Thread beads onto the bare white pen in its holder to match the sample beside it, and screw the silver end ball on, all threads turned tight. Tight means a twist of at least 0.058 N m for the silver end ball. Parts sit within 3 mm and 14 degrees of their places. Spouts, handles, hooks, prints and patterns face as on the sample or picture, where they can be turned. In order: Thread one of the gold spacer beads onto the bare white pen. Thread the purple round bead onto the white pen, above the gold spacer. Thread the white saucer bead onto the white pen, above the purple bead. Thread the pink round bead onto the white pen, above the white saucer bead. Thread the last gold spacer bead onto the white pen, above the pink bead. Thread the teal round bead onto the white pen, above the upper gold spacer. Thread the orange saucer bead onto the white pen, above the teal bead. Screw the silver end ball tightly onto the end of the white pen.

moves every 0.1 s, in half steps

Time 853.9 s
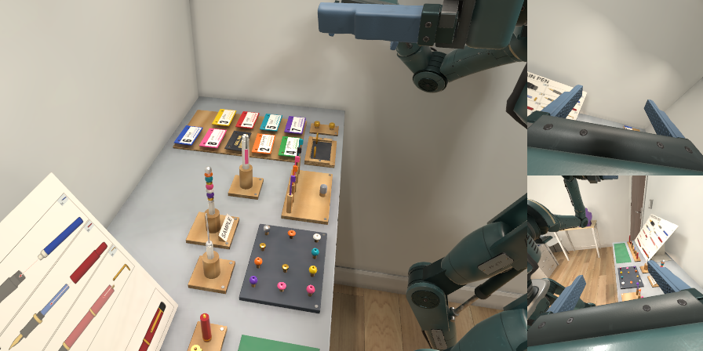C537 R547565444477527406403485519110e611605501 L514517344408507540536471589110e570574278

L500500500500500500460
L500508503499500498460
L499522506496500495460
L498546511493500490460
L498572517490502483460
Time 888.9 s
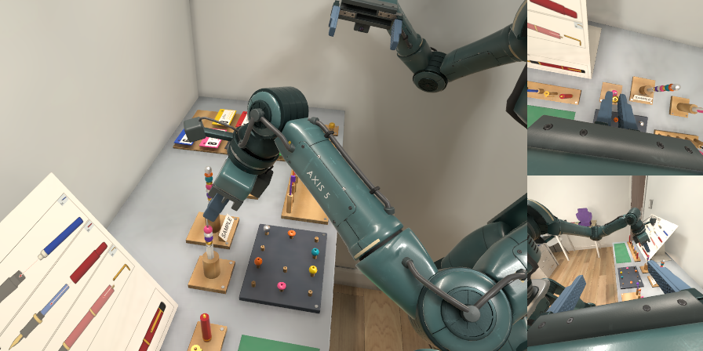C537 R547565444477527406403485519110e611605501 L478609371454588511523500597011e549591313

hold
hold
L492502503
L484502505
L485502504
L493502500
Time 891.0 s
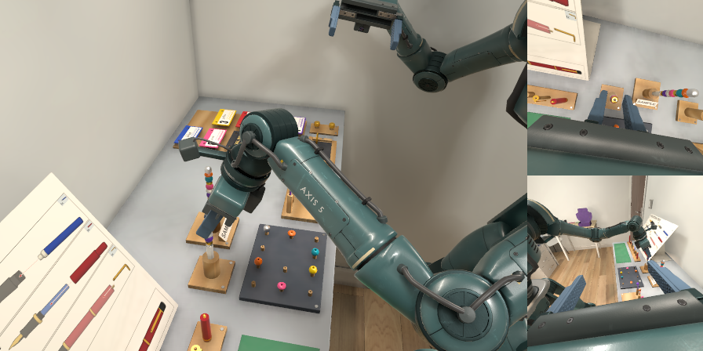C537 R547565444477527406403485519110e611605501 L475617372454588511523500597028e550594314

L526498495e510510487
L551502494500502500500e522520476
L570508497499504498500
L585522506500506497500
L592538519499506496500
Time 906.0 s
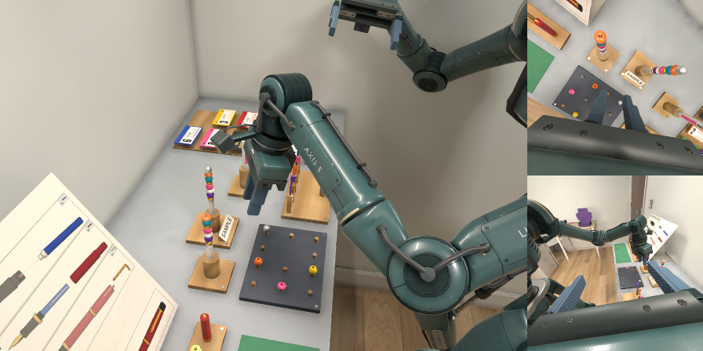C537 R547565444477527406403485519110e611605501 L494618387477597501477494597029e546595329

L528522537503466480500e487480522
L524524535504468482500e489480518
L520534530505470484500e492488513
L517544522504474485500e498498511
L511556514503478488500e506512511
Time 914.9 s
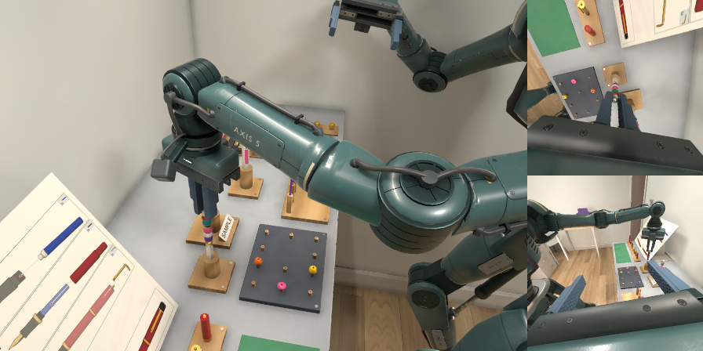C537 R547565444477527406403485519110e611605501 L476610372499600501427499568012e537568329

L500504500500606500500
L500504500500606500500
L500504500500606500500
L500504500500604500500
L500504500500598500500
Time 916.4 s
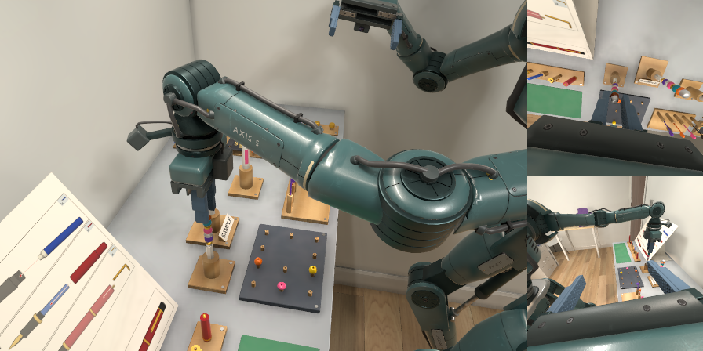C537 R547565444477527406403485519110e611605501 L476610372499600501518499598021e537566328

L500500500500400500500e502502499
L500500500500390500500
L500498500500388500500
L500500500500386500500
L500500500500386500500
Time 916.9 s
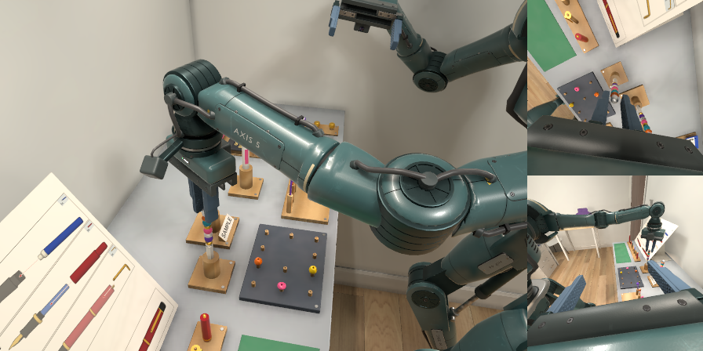C537 R547565444477527406403485519110e611605501 L476610372499600501427499568021e537568329

L501500502500388500500e500504503
L501500502500388500500
L500498500502388499500
L500500500502388499500
L500500500499388498500e501502504
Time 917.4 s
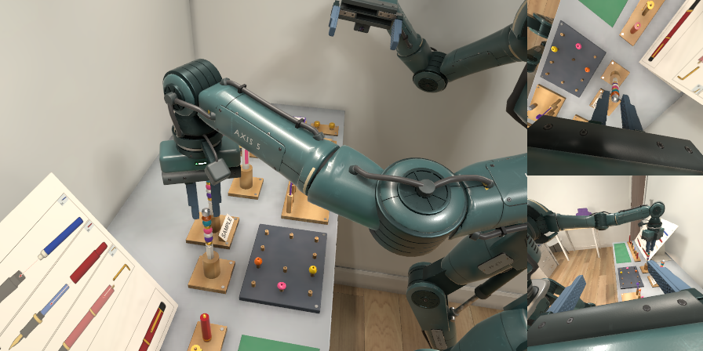C537 R547565444477527406403485519110e611605501 L476610372499600501404500473021e537570330

L500500500499386498500
L500500500500386500500
L500500500500388500500
L500500500500388500500
L500500500502388499500e500504503
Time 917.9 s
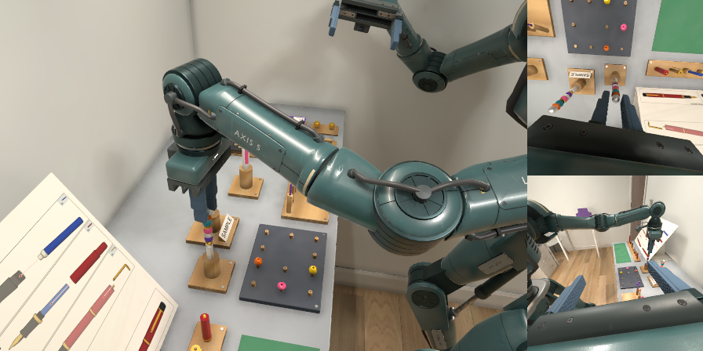C537 R547565444477527406403485519110e611605501 L476610372500600501473501404021e537572331

L500500500502388499500
L500500500500386500500
L501500502499388498500
L500500500500388500500
L499500498500388500500
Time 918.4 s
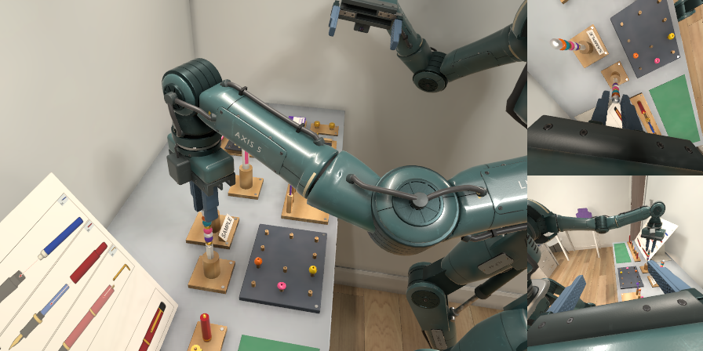C537 R547565444477527406403485519110e611605501 L476610372500600501568501427021e538574332

L500500500500386500500e501506502
L500500500500386500500
L500498500500388500500
L500500500502388499500
L500500500500388500500
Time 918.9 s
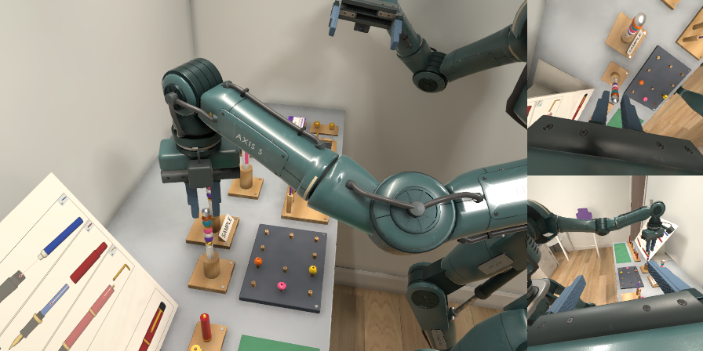C537 R547565444477527406403485519110e611605501 L476610372499600502598500521021e538576334

L500500500500388500500
L501500502500412500500e501504504
L501500502500454500500
hold
hold
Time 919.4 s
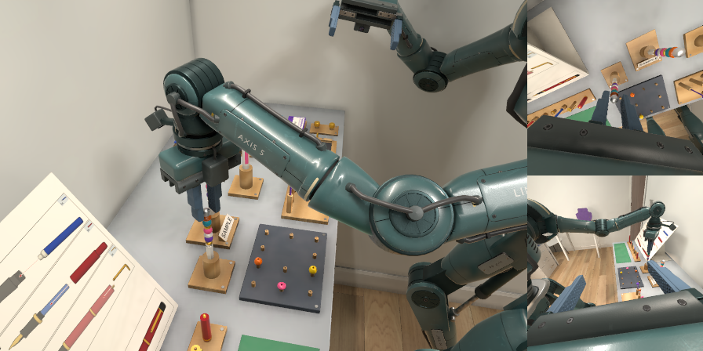C537 R547565444477527406403485519110e611605501 L476610372499600501575500566021e539578335

L500500500500502500479
hold
hold
hold
hold
hold
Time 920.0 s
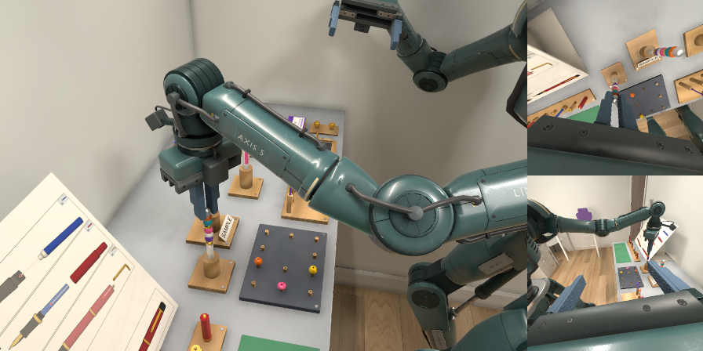C537 R547565444477527406403485519110e611605501 L476610372499600501576500566012e539578335

L500500500500524500500
L500500500500568500500
L500500500500600500500
L499500498500610500500
L499500498500612500500
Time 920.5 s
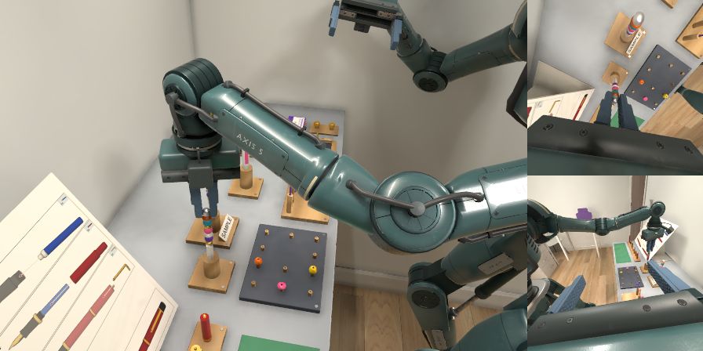C537 R547565444477527406403485519110e611605501 L476610372500600501600500499012e538576334

L500500500500612500500
L500500500500614500500
L500500500500614500500e497486492
L500500500501612502500
L500500500501612502500
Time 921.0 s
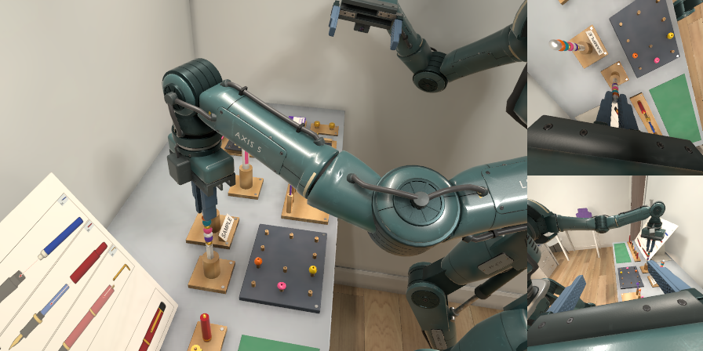C537 R547565444477527406403485519110e611605501 L476610372500600501551501414012e538573332

L500500500500612500500
L498500501500612500500
L498500501500614500500
L500500500501614502500e497488492
L500500500501612502500
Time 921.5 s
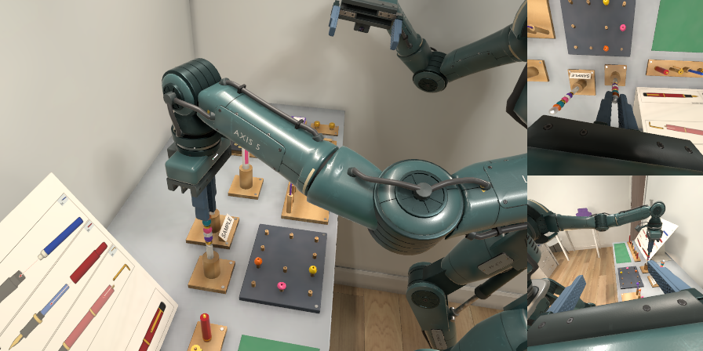C537 R547565444477527406403485519110e611605501 L476610372500600501453501412012e537571331

L500500500500612500500
L500500500500612500500
L500500500500612500500
L500500500501612502500
L500500500501614502500
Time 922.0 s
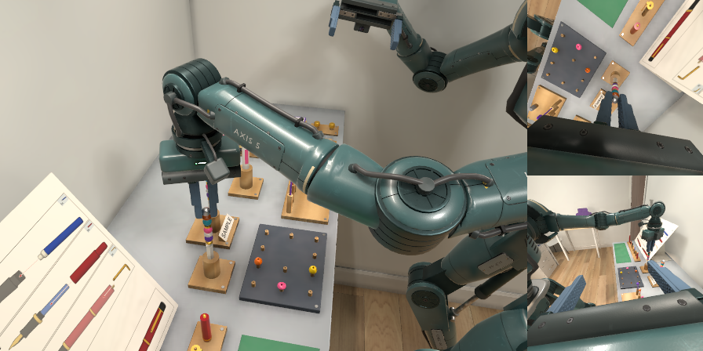C537 R547565444477527406403485519110e611605501 L476610372500600501400500494012e537569330

L500500500500614500500e501490494
L500500500498614501500
L500500500500612500500
L500500500500612500500
L500500500501612502500
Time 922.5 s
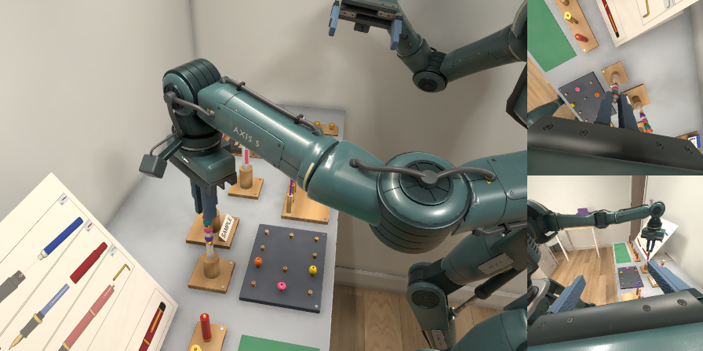C537 R547565444477527406403485519110e611605501 L476610372499600501443499582012e537568329

L500500500501612502500e500492493
L500500500500614500500
L498500501500612500500
L500500500500588500500
L500500500501544502500
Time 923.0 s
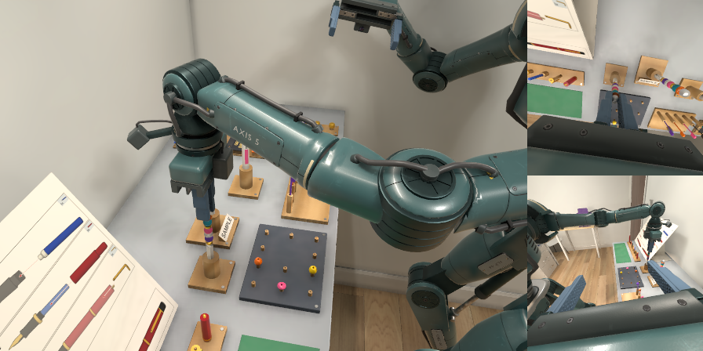C537 R547565444477527406403485519110e611605501 L476610372499600501529499596012e537566328

hold
L500500500500502500500
hold
hold
L500500500500500500510
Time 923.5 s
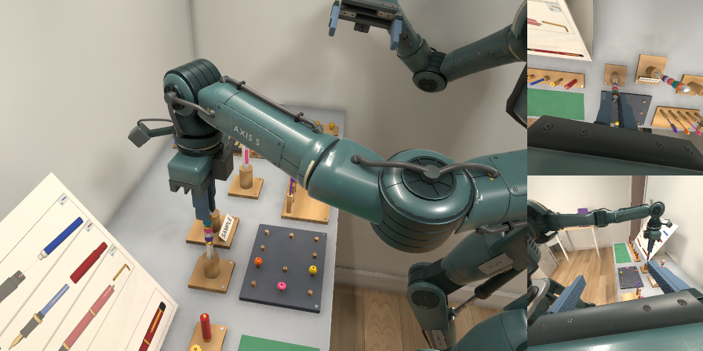C537 R547565444477527406403485519110e611605501 L476610372499600501531499595013e537566328

L500500500500500500509
hold
hold
L500500500500474500500
L500500500500432500500
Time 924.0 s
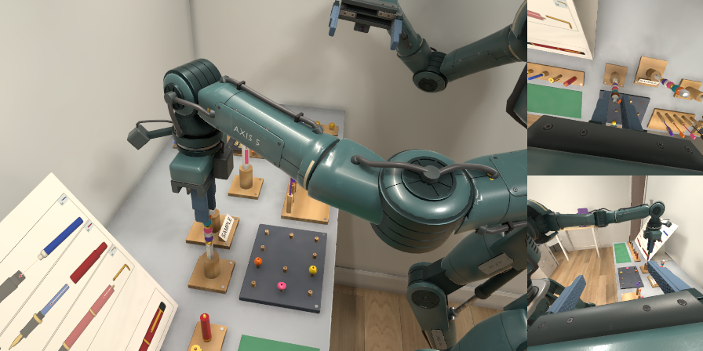C537 R547565444477527406403485519110e611605501 L476610372499600501518499598021e537566328

L500500500502400499500e498500501
L500500500502388499500
L500500500500388500500
L500502500499388498500
L500500500499386498500
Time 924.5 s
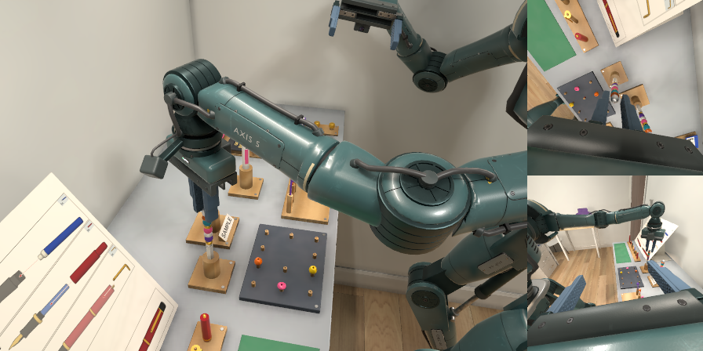C537 R547565444477527406403485519110e611605501 L476610372499600501427499568021e537568329

L500500500500386500500
L500500500500388500500e500500500
L500500500500388500500
L500498500500388500500
L501502502500388497500
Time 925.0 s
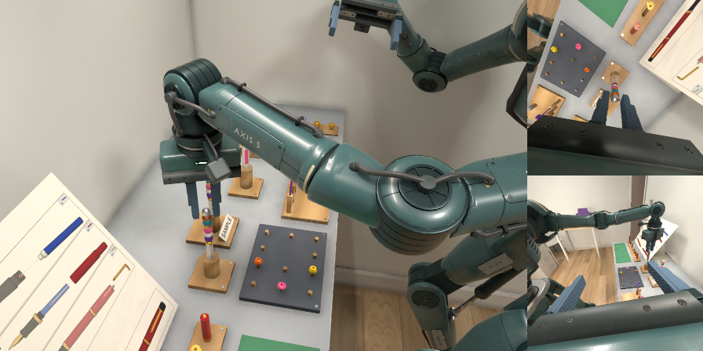C537 R547565444477527406403485519110e611605501 L476610372499600501404499473021e537569329

L500500500502388499500
L500500500500386500500
L502500499499386498500
L500500500499388498500
L500500500500388500500e500502500
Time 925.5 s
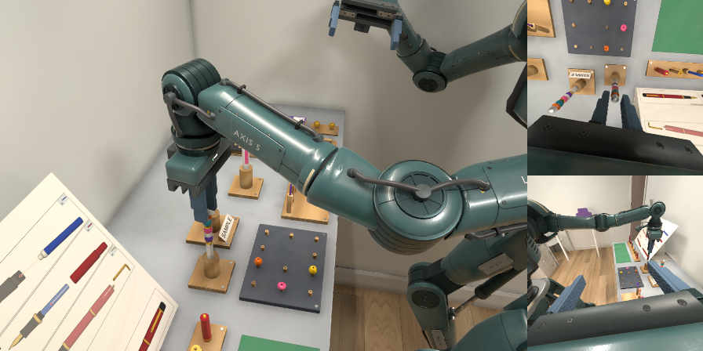C537 R547565444477527406403485519110e611605501 L476610372500600501473501404021e537571331

L500500500500388500500
L500498500500388500500
L500500500500388500500
L500502500500386500500
L500500500502386499500
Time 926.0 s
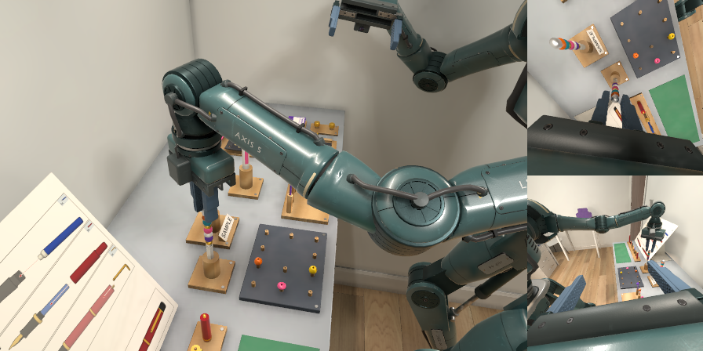C537 R547565444477527406403485519110e611605501 L476610372500600501569501427021e538573332

L500500500502388499500
L500500500500388500500e499508506
L500500500499388498500
L500498500500388500500
L500500500500386500500e501508504
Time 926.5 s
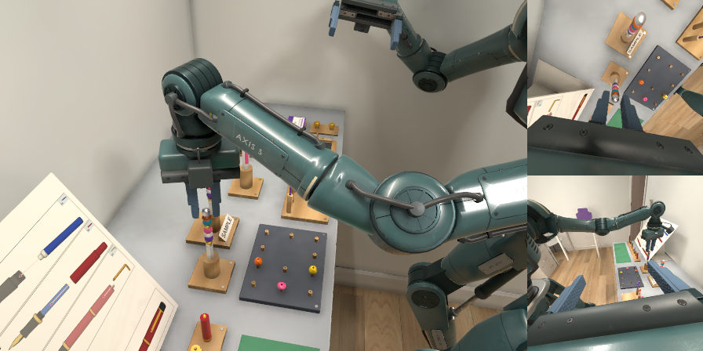C537 R547565444477527406403485519110e611605501 L476610372499600502598500521021e538576334

L500500500500388500500
L500500500500412500500
L501502502500456500500
L500500500500488500500
L500500500
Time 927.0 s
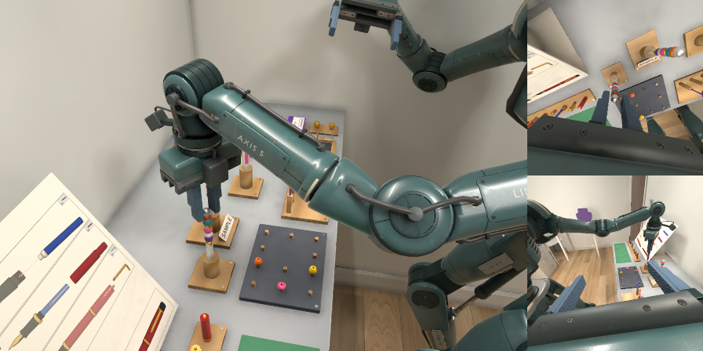C537 R547565444477527406403485519110e611605501 L476610372499600502575500566021e539578335

L500500500500500500479
hold
hold
hold
L500500500500526500500
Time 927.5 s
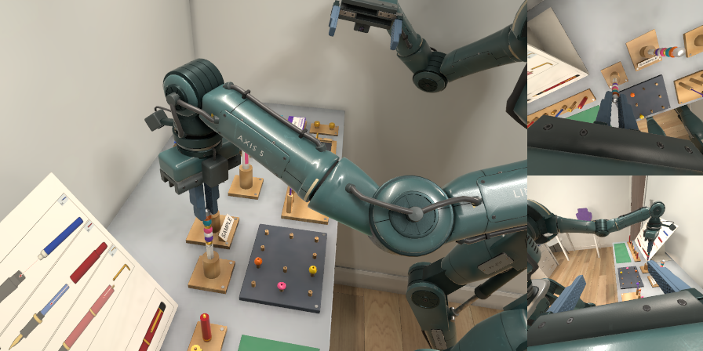C537 R547565444477527406403485519110e611605501 L476610372499600502576500565012e539578335

L500500500500568500500
L500500500500600500500
L500500500500610500500
L500500500500612500500e497484490
L500500500500612500500
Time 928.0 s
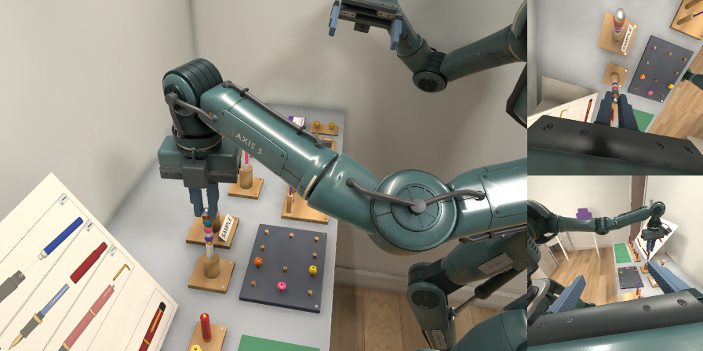C537 R547565444477527406403485519110e611605501 L476610372500600501598501479012e538575333

L499500498500612500500
L500500500500614500500
L500500500501614502500
L500500500501614502500
L500500500500612500500
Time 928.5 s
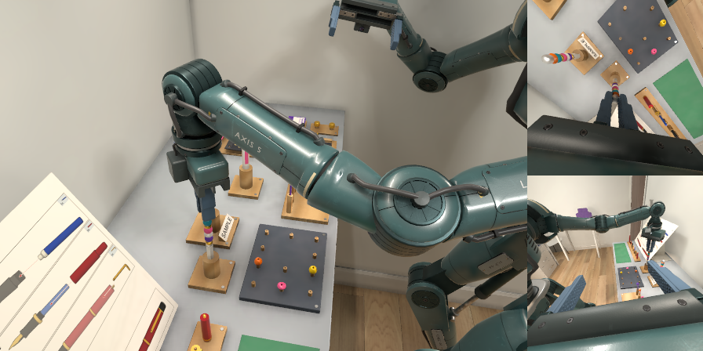C537 R547565444477527406403485519110e611605501 L476610372500600501532501405012e538573332

L500500500500612500500e498486494
L500500500500612500500
L500500500501612502500
L500500500501614502500
L500500500500614500500
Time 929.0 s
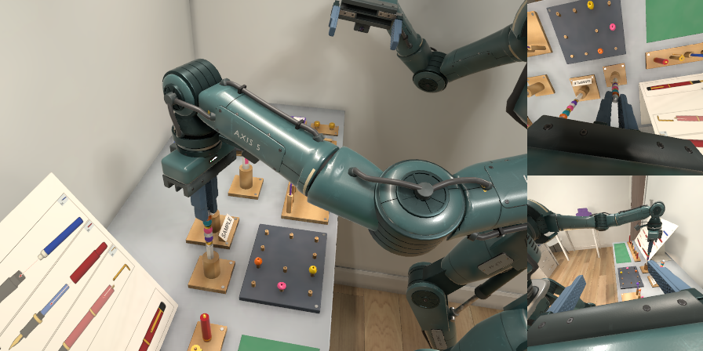C537 R547565444477527406403485519110e611605501 L476610372500600501436501423012e537571330

L500500500500612500500
L500500500500612500500
L500500500501612502500e500488490
L500500500501612502500
L500500500500614500500
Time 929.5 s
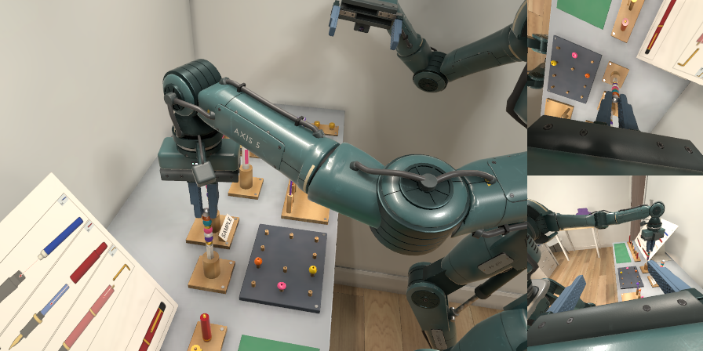C537 R547565444477527406403485519110e611605501 L476610372500600501401499514012e537568329

L498500501498614501500
L500500500498614501500
L500500500501612502500
L500500500501612502500
L500500500500614500500
